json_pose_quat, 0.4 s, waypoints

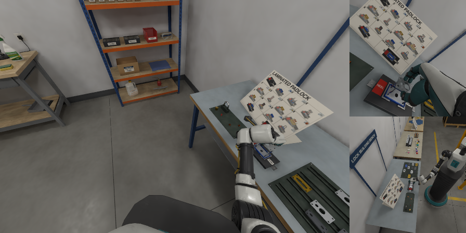R 558 -351 96, 13 -18 -97, 57 -79 23, 30, tips 15 25 124, 24 68 126, 6 71 126, -10 43 56, -22 42 51. Base. Camera 70 18 691, 66 18 -73, 26 -96 0
{"arm": {"position": [0.558, -0.351, 0.096], "rotation": [0.108, 0.945, 0.307, 0.034], "gripper": 0.030, "thumb": [0.015, 0.025, 0.124], "index": [0.024, 0.068, 0.126], "middle": [0.006, 0.071, 0.126], "ring": [-0.010, 0.043, 0.056], "little": [-0.022, 0.042, 0.051]}, "base": [0.000, 0.000, 0.000]}

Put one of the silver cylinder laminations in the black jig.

{"arm": {"position": [0.556, -0.352, 0.089], "rotation": [0.112, 0.946, 0.303, 0.029], "gripper": 0.015, "thumb": [0.017, 0.040, 0.120], "index": [0.023, 0.060, 0.124], "middle": [0.006, 0.059, 0.122]}, "base": [0.000, 0.000, 0.001]}
